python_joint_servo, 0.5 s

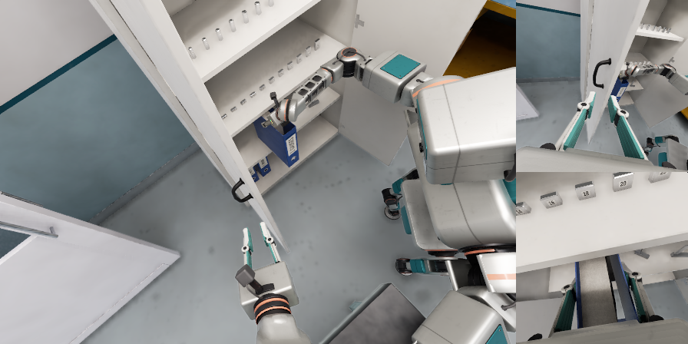R joints 132 52 -84 99 87 -117 -46, 808 -457 686, 40 -48 -78, -77 -64 0, 71. L joints 151 40 -52 70 -94 101 -59, 783 192 1093, 27 -82 -50, -95 -31 0, 30. Torso joints 10. Camera 660 323 1689, 18 -44 -88, -98 -2 -19
right.servo_j([2.313, 0.906, -1.461, 1.729, 1.519, -2.050, -0.797])
right.gripper.move(0.071)
left.servo_j([2.630, 0.693, -0.911, 1.225, -1.637, 1.765, -1.035])
left.gripper.move(0.030)
torso.move(0.010)

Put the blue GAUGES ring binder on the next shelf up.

right.servo_j([2.297, 0.907, -1.437, 1.648, 1.464, -1.977, -0.902])
right.gripper.move(0.061)
